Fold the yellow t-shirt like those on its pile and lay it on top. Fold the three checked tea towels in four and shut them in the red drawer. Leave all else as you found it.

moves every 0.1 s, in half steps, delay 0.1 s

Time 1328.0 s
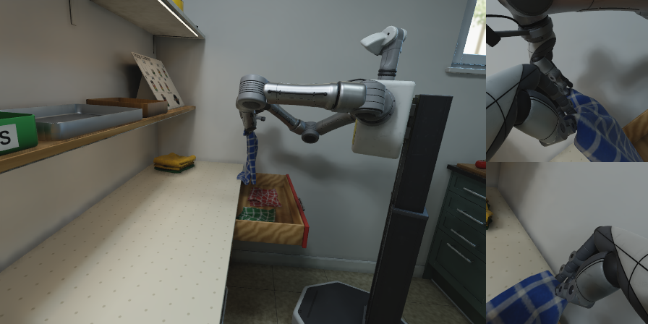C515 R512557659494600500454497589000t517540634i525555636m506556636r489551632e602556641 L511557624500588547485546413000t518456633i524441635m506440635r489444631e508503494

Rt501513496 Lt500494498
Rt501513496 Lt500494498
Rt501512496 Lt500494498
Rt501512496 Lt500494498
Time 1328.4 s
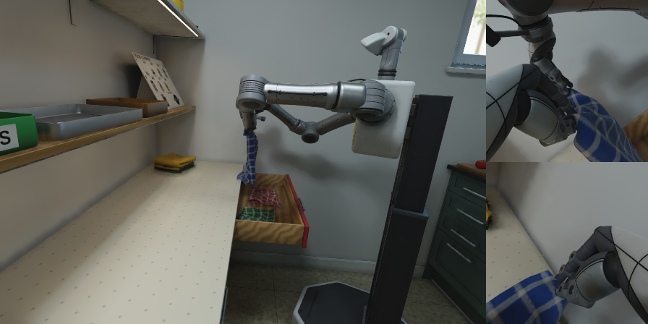C515 R512557659494600500454497589000t517540634i525555636m506556636r489551632e602556641 L511557624500588547485546413000t518456633i524441635m506440635r489444631e508503494

Rt501512496 Lt500494498
Rt501513496 Lt500494498
Rt501513496 Lt500494498
Rt501512496 Lt500494498
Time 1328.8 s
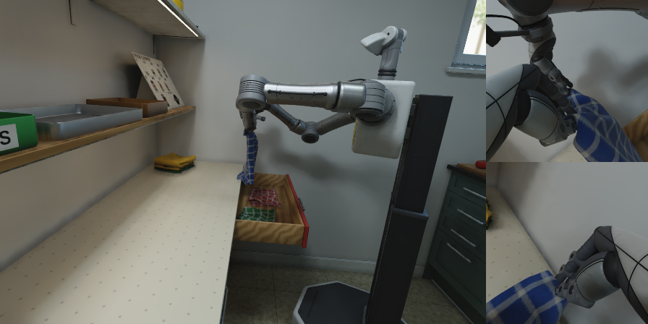C515 R512557659494600500454497589000t517540634i525555636m506556636r489551632e602556641 L511557624500588547485546413000t518456633i524441635m506440635r489444631e508503494

R501504497t501512496 L503504497t500494498
R503512497t501512496 L503514497t500494498
R503524497501500502500t501512496 L503524497501500502500t500494498
R503532497t501512496 L503532497t500494498
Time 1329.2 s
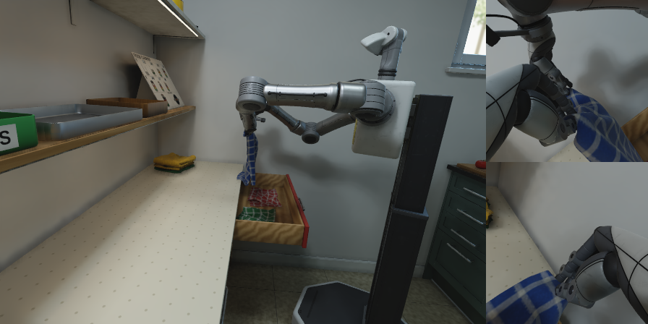C515 R512559658493600500454497589000t517540634i525555636m506556636r489551632e602556640 L511560623500588547485546413000t518456633i524441635m506440635r489444631e508504493

R503538497499500503500t501512496 L504538498501498502500t500494498
R501538497499498503500t501513496 L505538498499498503500t500494498
R507536497502498504500t501513496 L509536496t500494498
R516532497t501512496 L516532497501500502500t500494498
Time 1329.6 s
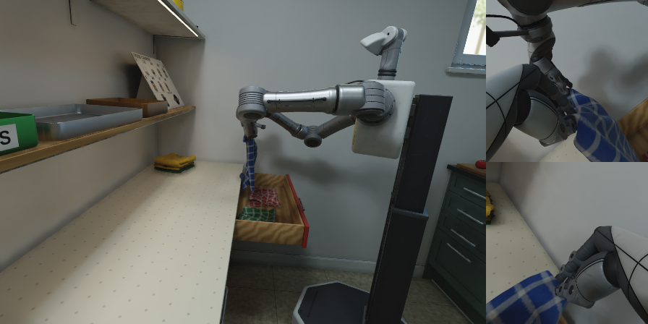C515 R512568658492600500453496588000t517540634i525555636m506556636r489551632e606561639 L512568623498589546485546412000t518456633i524441635m506440635r489444631e508512493

R527530497499500503500t501512496 L528530498t500494498
R536528497t501512496 L539530498501500502500t500494498
R541528499t501513496 L543528498t500494498
R541528499501500502500t501513496 L540528497499500503500t500494498
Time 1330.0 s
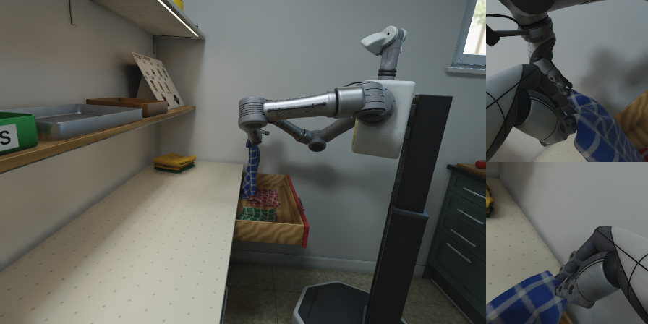C515 R517574658490600500453495588000t517540634i525555636m506556636r489551632e612567639 L517574623498588547485546412000t518456633i524441635m506440635r489444631e509521493

R539528500t501512496e540522506 L539528498t500494498
R537528499t501512496e539518504 L537528499501500502500t500494498
R536528497499500503500t501512496e537520499 L537528499501500502500t500494498
R536526497t501513496e539520498 L536528497t500494498
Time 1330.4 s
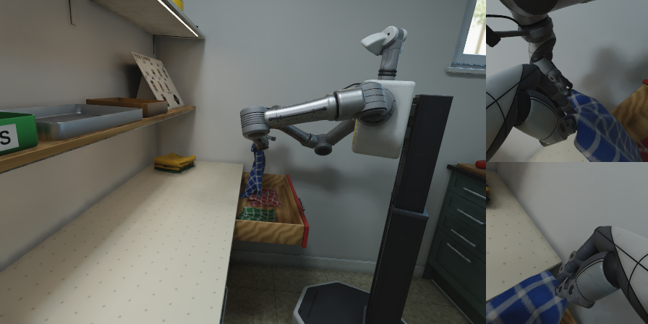C515 R526581658489599500453495588000t517540634i525555636m506556636r489551632e622573640 L526582623496588546484545412000t518456633i524441635m506440635r489444631e511529493

R537528499t501512496 L536528497501500502500t500494498
R535528499t501512496 L536526497502500504500t500494498
R534528498501500502500t501512496 L536528497t500494498
R534528498t501512496 L537528499501502502500t500494498
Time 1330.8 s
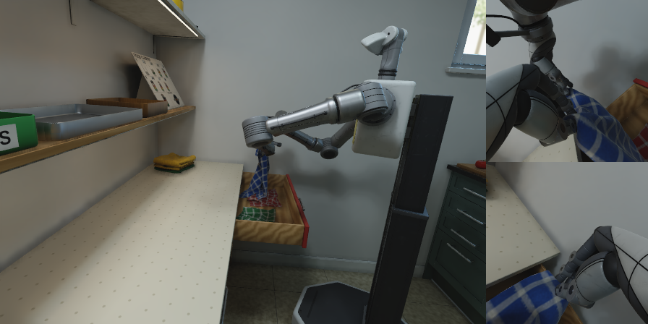C515 R534588658487599500453494588000t517540634i525555636m506556636r489551632e631577639 L534588623494588547483545412000t518456633i524441635m506440635r489444631e514538493

R536528497t501512496 L534528498t500494498
R536528497498502501500t501512496 L534530498t500494498
R534528498t501512496 L534528498t500494498
R534528498500500500500t501513496 L533528496t500494498
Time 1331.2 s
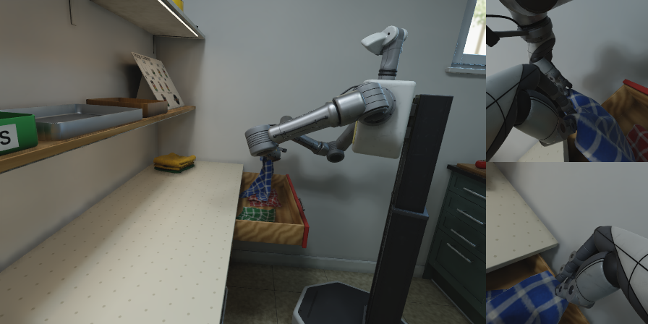C515 R541595658486599500454494589000t517540634i525555636m506556636r489551632e640581637 L541595623494588547482545413000t518456633i524441635m506440635r489444631e518546494

R534528498t501513496 L536528497t500494498
R534530498t501512496 L534528498t500494498
R534530498t501512496e539508498 L534530498t500494498
R534528498t501512496 L534530498498500501500t500494498
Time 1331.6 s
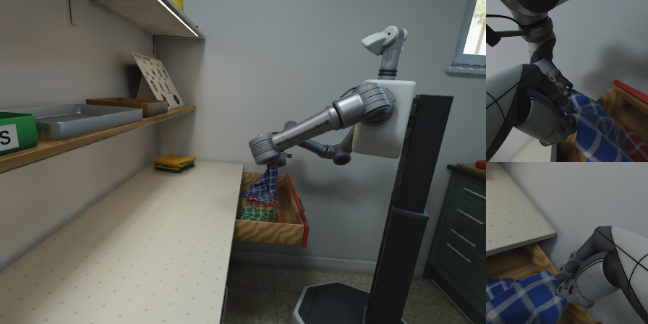C515 R548601658486599500454494589000t517540634i525555636m506556636r489551632e649584636 L548601623494588547482545413000t518456633i524441635m506440635r489444631e522554494

R534528498t501513496 L534528498t500494498
R534528498t501513496 L534528498t500494498e522530505
R531526497t501512496 L531526497t500494498e521530503
R527524497t501512496 L529524496t500494498e521526502
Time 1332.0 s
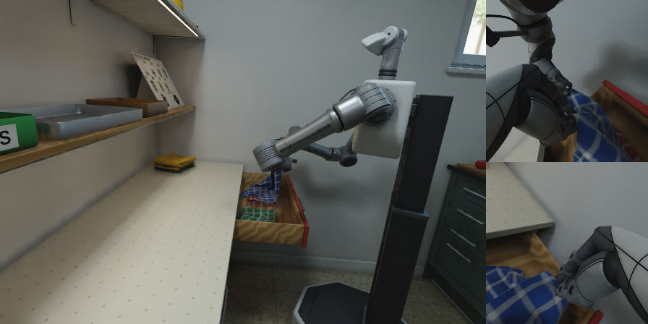C515 R556608658486599500454494588000t517540634i525555636m506556636r489551632e658586635 L555608623494588546482545412000t518456633i524441635m506440635r489444631e527561495

R523518496t501512496 L523518496t500494498e519520502
R517512499t501512496 L516514497t500494498e514514502
R510506498t501512496 L510506498t500494498e507510501
Rt501512496 Lt500494498e503504501
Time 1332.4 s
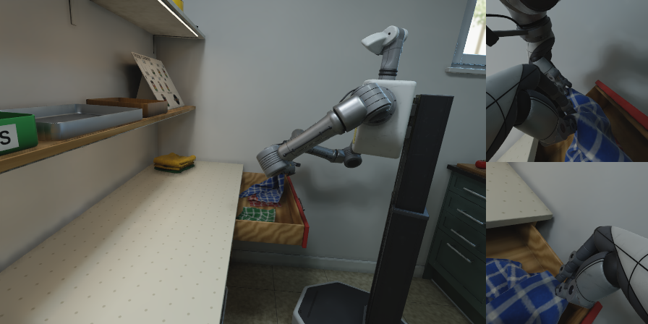C515 R560612658486599500454494589000t517540634i525555636m506556636r489551632e664587633 L560612623494588546482545412000t518456633i524441635m506440635r489444631e531565496

Rt501512496 L501498497t500494498
R501498497t501513496 Lt500494498
Rt501513496 Lt500494498
Rt501512496 Lt500494498
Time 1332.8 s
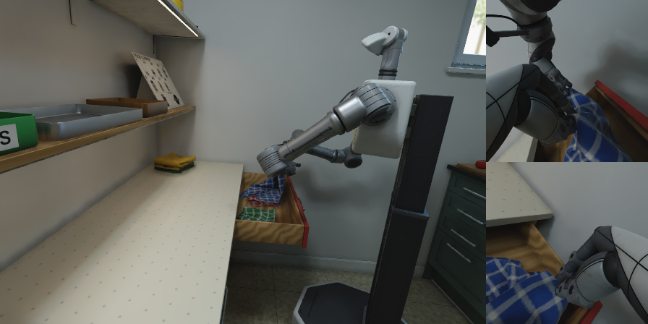C515 R560612658486599500454494589000t517540634i525555636m506556636r489551632e665587633 L560612623494588546482545412000t518456633i524441635m506440635r489444631e531566495

Rt501512496 Lt500494498
Rt501512496 Lt500494498
Rt501513496 Lt500494498
R498496496t501513496 Lt500494498
Rt501512496 Lt500494498
